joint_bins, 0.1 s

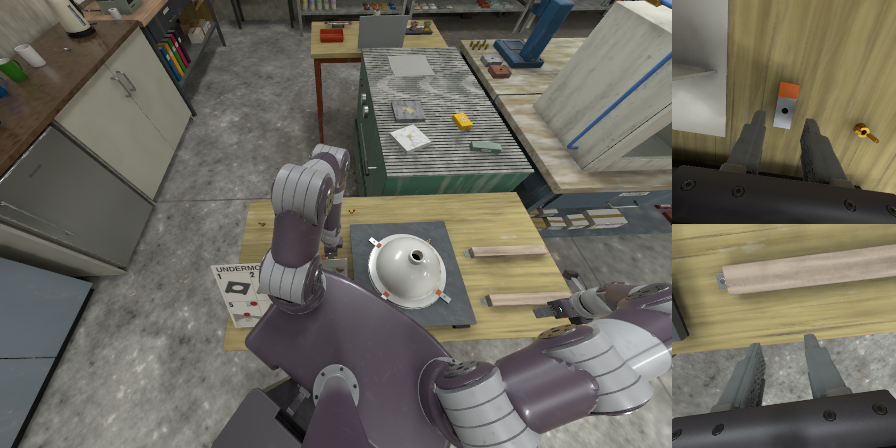R joints 34 73 -4 74 0 37 105, 480 -469 154, 0 0 -100, 65 -76 0, 42. L joints 18 43 61 86 0 -11 -71, 287 261 51, 0 0 -100, 80 60 0, 38. Torso joints 918. Base. Head 34 60. Camera -2 36 940, 41 28 -87, 56 -83 0

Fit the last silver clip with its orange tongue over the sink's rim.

128 128 128 128 128 128 128 114 128 136 128 121 128 127 128 102 128 128 128 128 128 128
